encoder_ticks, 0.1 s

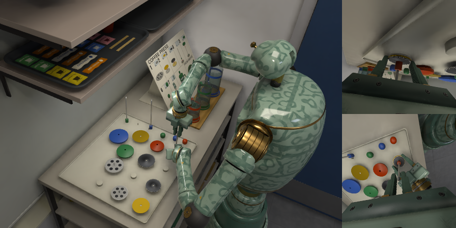R joints 96 -1 -102 91 119 -93 35, 381 73 157, 0 0 -100, -100 10 0, 14. L joints 20 41 -53 118 50 -54 14, 380 72 22, 38 -60 -71, 84 54 1, 58. Torso joints 393. Base. Camera 5 1010 1165, 30 -68 -66, -89 -46 6
3145,2039,883,3088,3405,992,2449,14,2271,2518,1440,3390,2618,1435,2207,58,393,0,0,2048

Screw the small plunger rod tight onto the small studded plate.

3103,2046,926,3088,3388,932,2149,14,2271,2518,1440,3389,2618,1435,2207,56,393,0,0,2048
